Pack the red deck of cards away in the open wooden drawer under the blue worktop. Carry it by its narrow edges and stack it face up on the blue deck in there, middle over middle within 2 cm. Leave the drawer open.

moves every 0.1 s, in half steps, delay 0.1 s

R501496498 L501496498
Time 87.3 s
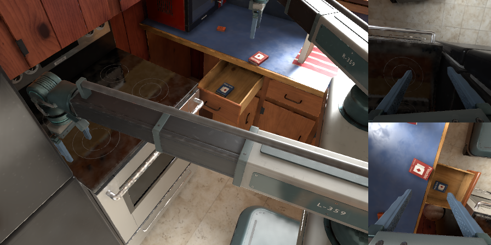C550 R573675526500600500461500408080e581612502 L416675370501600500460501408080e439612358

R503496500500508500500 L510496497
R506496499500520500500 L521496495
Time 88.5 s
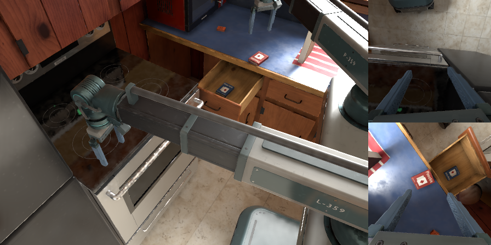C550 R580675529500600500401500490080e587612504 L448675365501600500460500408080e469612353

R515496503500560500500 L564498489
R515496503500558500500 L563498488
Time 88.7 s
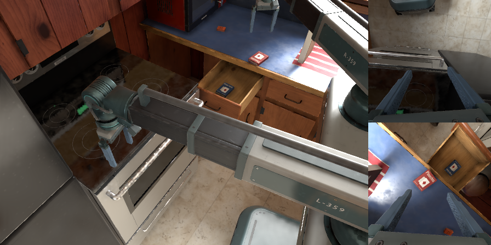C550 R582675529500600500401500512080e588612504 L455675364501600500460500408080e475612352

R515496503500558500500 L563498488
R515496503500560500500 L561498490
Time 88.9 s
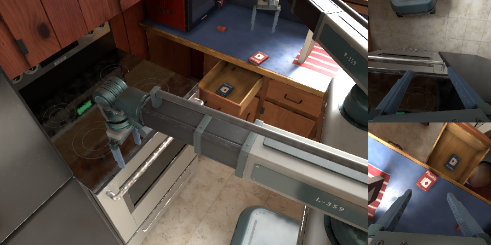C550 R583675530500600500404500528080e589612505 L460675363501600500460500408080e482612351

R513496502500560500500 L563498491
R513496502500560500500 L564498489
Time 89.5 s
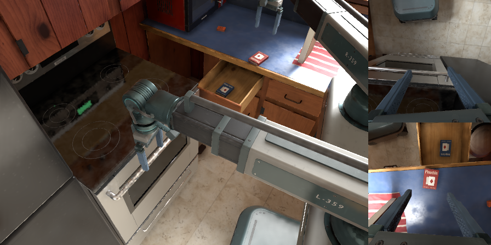C550 R586675531500600499429500570080e592612506 L475675361501600500460500408080e496612348

R501496498503502500500
L501498498
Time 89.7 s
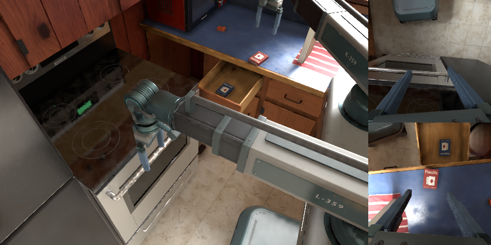C550 R586675531500600500429500571080e592612506 L475675361501600500460500408080e496612348

R500496497500500500500
hold
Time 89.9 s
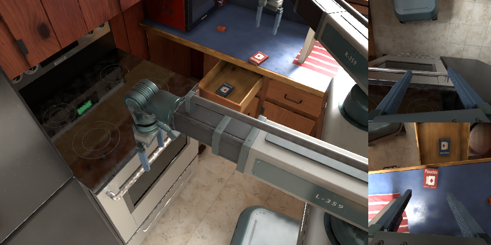C550 R586675531500600500429500571080e592612506 L475675361501600500460500408080e496612348

hold
hold
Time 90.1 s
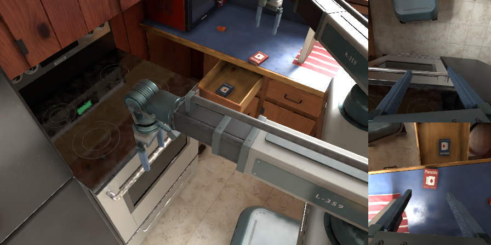C550 R586675531500600500429500571080e592612506 L475675361501600500460500408080e496612348

R502498497
R501506498e500508500 L501506498e501508498
R501520498e500522500 L501520498e501522498
R501534498e500536500 L501536498e501536498
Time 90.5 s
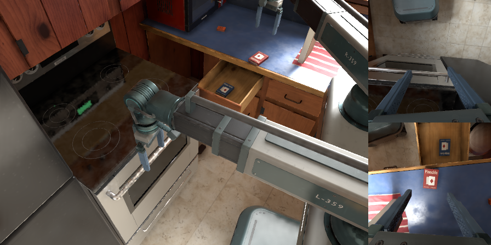C550 R586677531500600500429500571080e592614506 L475677361501600500460501408080e496614348

R501546498e500544500 L500548497e501544498
R501556498e500546500 L500556497e501546498
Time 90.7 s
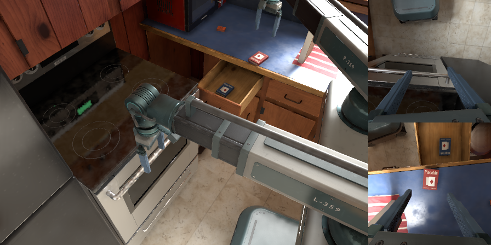C550 R586680531500600500429500571080e592619506 L475680361501600500460501408080e496619348

R500556497e500546500 L501556498e501546498
R500556497e500544500 L502556497e501544498
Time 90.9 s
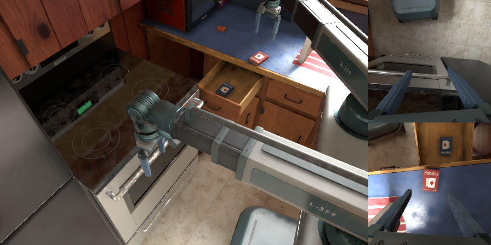C550 R586685531500600500429500571080e592624506 L475685361501600500460500408080e496624348

R501554498e500544500 L502556497e501544498
R501554498e500544500 L501556498e500544500
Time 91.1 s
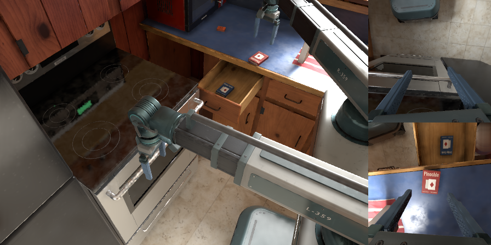C550 R586690531500600500429500571080e592629506 L475690361501600500460500408080e496629348

R501554498e500544500 L501556498e500544500
R501554498e500544500 L501554498e500544500
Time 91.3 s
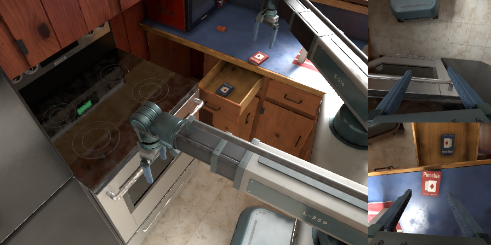C550 R586695531500600500429500571080e592634506 L475695361501600500460500408080e496634348

R501550498e501544498 L500552497e500544500
R501542498e501544498 L500542497e500544500
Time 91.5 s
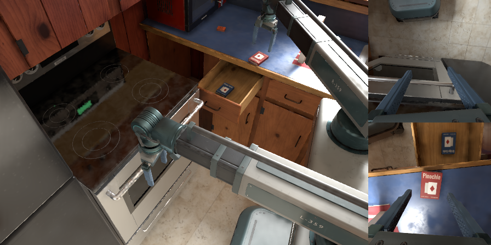C550 R586702531500600500429500571080e592639506 L475701361501600500460500408080e496639348

R500526497e501528498 L501526498e500528500
L501508498
